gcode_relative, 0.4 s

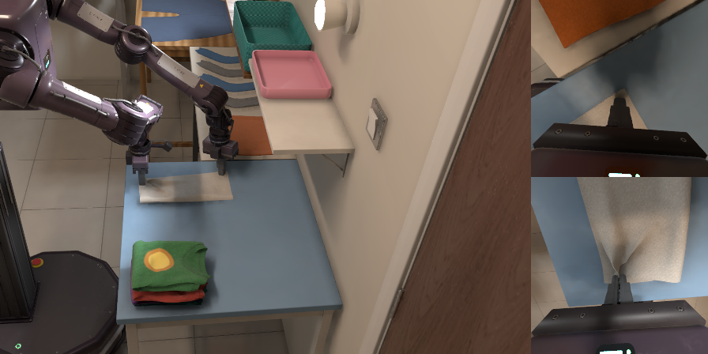R 351 59 14, 0 0 -100, 0 -100 0, 2. L 614 96 17, 9 -7 -99, 84 -53 11, 0. Base. Camera 440 -1365 1203, 17 76 -63, 99 -14 9

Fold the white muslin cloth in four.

T1 G91 G1 X-0.1 Y0.3 Z0.0 A0.0 B0.0 C0.0 S2.9
T2 G91 G1 X-3.0 Y3.2 Z21.1 A-1.7 B0.3 C3.2 S10.0
